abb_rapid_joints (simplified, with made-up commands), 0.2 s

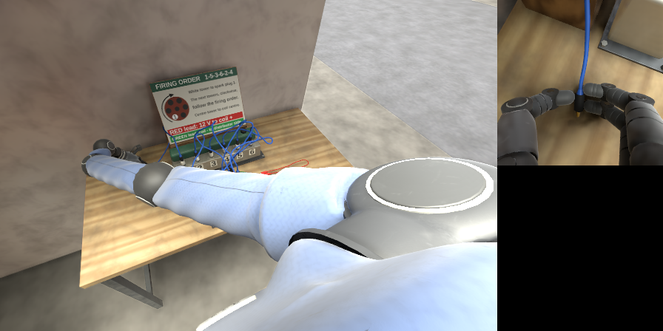R joints 55 -15 -24 16 58 -76 146, 987 -95 11, 1 -43 -90, -100 -5 1, 13, tips 0 -20 159, 15 14 160, -15 17 160. Torso joints 938. Base. Head -38 50. Camera 120 -50 899, 50 -40 -77, -62 -78 0
MoveAbsJ [55.3,-15.2,-24.3,16.4,58.1,-76.0,145.9], v10, fine, tool0;
g_MoveTo 13.3;
Set_thumb [0.0,-20.3,158.7];
Set_index [15.2,13.9,159.8];
Set_middle [-15.2,17.2,160.3];
Set_torso [938.1];
Set_base [0.0,0.0,0.0];
Set_head [-38.3,49.8];

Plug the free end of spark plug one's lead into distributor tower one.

g_MoveTo 12.1;
Set_thumb [0.0,-21.5,158.6];
Set_index [15.2,8.9,159.8];
Set_middle [-15.2,17.2,160.8];
Set_base [0.2,0.0,0.0];
